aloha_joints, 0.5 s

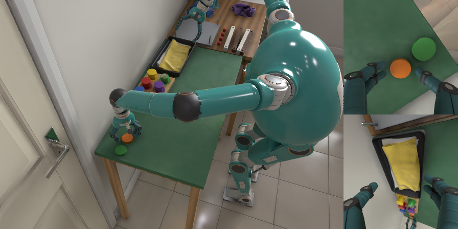R joints 110 98 -85 118 97 -49 -131, 533 -271 137, 40 32 -86, -92 14 -38, 100, tips 0 -59 146, 12 58 147, -12 57 147. L joints 118 73 -114 73 -66 66 62, 589 392 25, -1 0 -100, 71 70 -1, 62, tips 0 40 145, 12 -39 147, -12 -39 146. Torso joints 388. Base. Camera 181 1010 1009, 21 -62 -76, -94 -33 1
[2.065, 1.272, -1.982, 1.282, -1.153, 1.150, 1.084, 0.49, 0.000, 0.040, 0.145, 0.012, -0.039, 0.147, -0.012, -0.039, 0.146, 1.912, 1.712, -1.478, 2.056, 1.699, -0.855, -2.289, 0.79, 0.000, -0.059, 0.146, 0.012, 0.058, 0.147, -0.012, 0.057, 0.147, 0.388, 0.000, 0.000, 0.000]

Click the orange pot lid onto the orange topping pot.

[2.048, 1.265, -1.982, 1.279, -1.155, 1.132, 1.085, 0.48, 0.000, 0.038, 0.145, 0.012, -0.037, 0.147, -0.012, -0.037, 0.146, 1.912, 1.712, -1.479, 2.056, 1.699, -0.855, -2.289, 0.79, 0.000, -0.059, 0.146, 0.012, 0.058, 0.147, -0.012, 0.058, 0.147, 0.388, 0.000, 0.000, 0.000]
